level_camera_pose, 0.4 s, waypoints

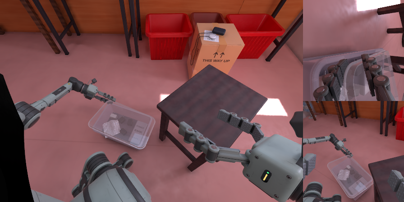R 107 277 141, -55 40 73, 83 36 42, 116. L -269 759 525, 80 59 -9, 59 -81 1, 30. Camera 947, -1 82 57, 100 1 0
R527569285445540573583536542116 L433690381580559491559419501030

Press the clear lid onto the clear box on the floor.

L432696382576564492565424500047
